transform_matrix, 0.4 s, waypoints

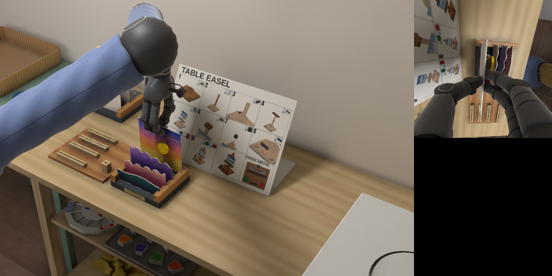R 690 -576 184, -7 4 -100, -93 36 8, 0, tips 0 -11 176, 15 10 177, -15 9 178. Base. Camera -790 -1045 1269, 79 17 -59, 21 -98 0
matrix: -0.365 -0.929 -0.066 0.690 -0.931 0.362 0.045 -0.576 -0.018 0.078 -0.997 0.184; gripper: 0.000; thumb: 0.000 -0.011 0.176; index: 0.015 0.010 0.177; middle: -0.015 0.009 0.178
base: 0.000 0.000 0.000

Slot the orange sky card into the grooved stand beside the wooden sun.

matrix: -0.365 -0.929 -0.065 0.690 -0.931 0.363 0.045 -0.575 -0.018 0.077 -0.997 0.172; thumb: 0.000 -0.005 0.173; index: 0.015 0.005 0.176; middle: -0.015 0.004 0.176
